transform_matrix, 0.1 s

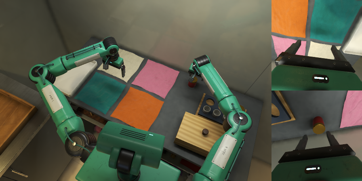R 809 -57 100, 31 0 -95, 0 100 0, 69. L 544 386 186, 0 0 -100, 0 100 0, 110. Base. Camera -57 -93 1132, 48 27 -84, 48 -88 -1
right matrix: -0.952 0.001 0.307 0.809 0.001 1.000 0.000 -0.057 -0.307 0.000 -0.952 0.100; gripper: 0.069
left matrix: -1.000 -0.001 -0.002 0.544 -0.001 1.000 -0.002 0.386 0.002 -0.002 -1.000 0.186; gripper: 0.110
base: 0.000 0.000 0.000

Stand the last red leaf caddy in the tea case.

right matrix: -0.950 0.001 0.311 0.813 0.002 1.000 0.002 -0.046 -0.311 0.002 -0.950 0.069
left matrix: -1.000 0.000 -0.001 0.544 0.000 1.000 -0.001 0.385 0.001 -0.001 -1.000 0.186
